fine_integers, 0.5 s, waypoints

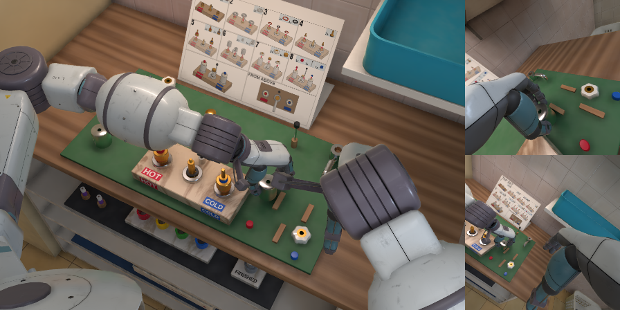R 627 -79 364, 0 0 -100, 90 44 0, 119, tips 21 -14 152, 30 130 154, 6 130 155. L 713 167 59, 1 -1 -100, -98 20 -1, 37, tips 22 -27 153, 34 -85 154, 8 -85 154. Base. Camera 237 -276 1043, 38 46 -80, 76 -65 -1
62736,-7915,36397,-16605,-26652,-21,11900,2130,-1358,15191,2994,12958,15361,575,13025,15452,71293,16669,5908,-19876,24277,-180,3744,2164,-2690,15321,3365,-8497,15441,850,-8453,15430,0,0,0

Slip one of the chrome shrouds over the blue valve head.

62724,-7937,36411,-16605,-26654,-27,11900,2124,-1353,15192,2996,12954,15362,572,13022,15453,70108,17557,14778,-19728,24443,-175,2271,2255,-4378,15009,3259,-7638,15255,820,-7605,15148,-14,-7,-2
